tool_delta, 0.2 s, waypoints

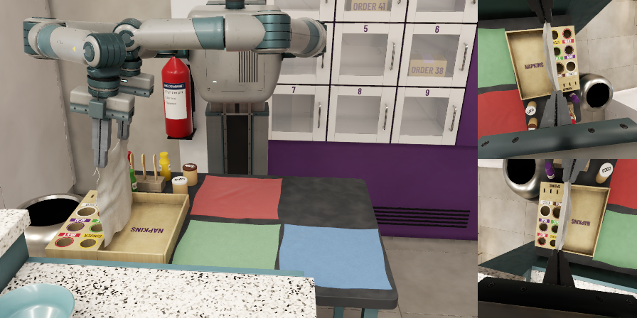R -320 481 1055, -15 99 1, 98 15 -9, 2. L -304 482 1227, -16 99 2, -98 -16 9, 2. Base. Camera 731, 0 41 91, 100 1 0

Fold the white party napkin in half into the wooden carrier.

R500502506500500500498 L499497505500500500498 B500500500
